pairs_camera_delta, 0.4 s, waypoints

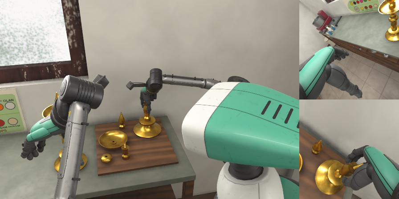R -14 40 1235, 1 87 49, -26 -47 84, 39, tips 12 20 124, 24 73 125, 6 74 125, -10 42 57, -22 41 51. L -216 132 639, 1 87 50, 94 17 -31, 96, tips 15 12 123, 21 -106 124, 4 -106 125, -13 -107 122, -28 -104 102. Base. Camera 1568, -1 -87 -50

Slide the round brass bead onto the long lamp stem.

R: position x=+1 y=-7 z=-4 rotation rx=+0.0 ry=+0.0 rz=-0.1 grip=+6 thumb thumb_x=+3 thumb_y=-3 thumb_z=+0 index index_x=+0 index_y=+4 index_z=+0 middle middle_x=+1 middle_y=+3 middle_z=+0 ring ring_x=+0 ring_y=-1 ring_z=+6 little little_x=+1 little_y=-3 little_z=+6 | L: position x=+0 y=-1 z=+0 rotation rx=+0.2 ry=+0.0 rz=+0.0 | base forward=+0 left=+0 turn_left=+0.0
